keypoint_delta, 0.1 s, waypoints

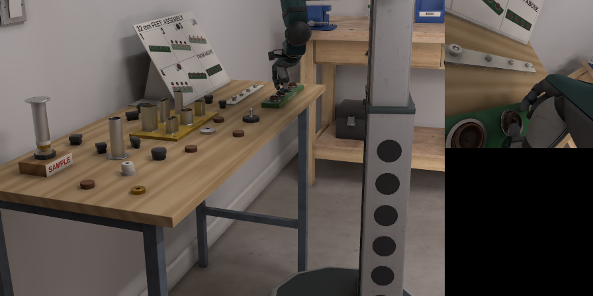R 176 476 1987, 0 100 1, -27 0 96, 13, tips 17 27 107, 17 67 107, 7 44 74. Base. Camera 504, -1 32 95, 100 4 0

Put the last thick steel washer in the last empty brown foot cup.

R464474499504499497495499503t500498499i500502500m500499499 B501500500
